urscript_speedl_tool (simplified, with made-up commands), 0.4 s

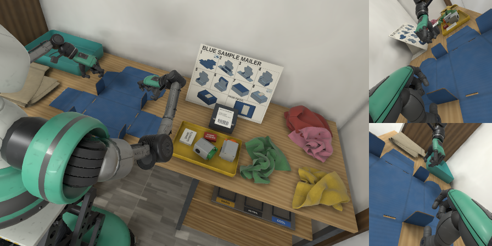R -78 763 832, -18 97 13, -81 -23 54, 25, tips 16 19 107, 16 74 108, 7 43 75, -10 40 66, -22 39 59. L -341 764 916, 23 97 0, -97 22 3, 26, tips 16 -18 107, 16 -74 108, 7 -44 74, -10 -40 66, -21 -39 59. Base. Camera 854, 10 75 66, 99 -14 0

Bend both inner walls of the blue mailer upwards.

right: speedl(in_tool([0.070, -0.206, 0.011, 0.29, 0.06, -0.42]), a=5)
right: rq_move(180)
right: set_thumb([-0.001, -0.004, 0.000])
right: set_index([0.001, 0.007, 0.000])
right: set_middle([0.000, 0.000, 0.000])
right: set_ring([0.000, 0.000, 0.000])
right: set_little([0.000, 0.000, 0.000])
left: speedl(in_tool([0.072, 0.206, 0.010, -0.27, 0.07, 0.42]), a=5)
left: rq_move(178)
left: set_thumb([-0.001, 0.005, -0.001])
left: set_index([0.000, -0.006, -0.001])
left: set_middle([0.000, 0.000, 0.000])
left: set_ring([0.000, 0.000, 0.000])
left: set_little([0.000, 0.000, 0.000])
set_base([0.000, 0.000, 0.000])
